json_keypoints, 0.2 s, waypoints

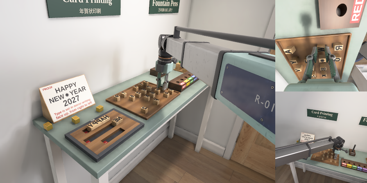R 50 -853 33, 0 -1 -100, -69 73 0, 23. Base. Camera 294 6 434, -12 -89 -44, -99 11 5
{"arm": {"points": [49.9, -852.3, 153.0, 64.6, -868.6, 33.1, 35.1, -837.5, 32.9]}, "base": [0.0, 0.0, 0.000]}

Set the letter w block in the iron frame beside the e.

{"arm": {"points": [50.4, -851.4, 162.5, 57.3, -859.4, 42.6, 43.5, -844.9, 42.5]}, "base": [0.1, -0.1, 0.000]}
